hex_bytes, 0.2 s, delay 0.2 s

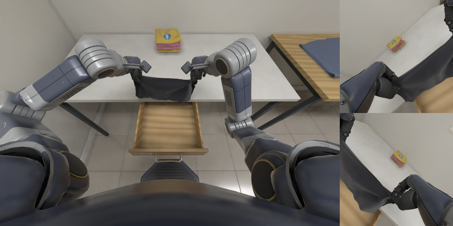R 108 356 381, -2 99 14, -20 -14 97, 0, tips 16 44 123, 21 56 126, 5 53 125, -13 47 122, -27 49 109. L -135 356 380, 2 99 15, -13 15 -98, 0, tips 14 -36 125, 22 -49 125, 2 -47 125, -12 -47 121, -28 -86 110. Base. Head 0 60. Camera 1347, 0 87 50, 100 0 0

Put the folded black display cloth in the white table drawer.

8017FA7FC800800800FE68008008008008008008008008008008008008008008008018067FC800800800FFF8008008008008008008008008008008008008008008008F5800800800800
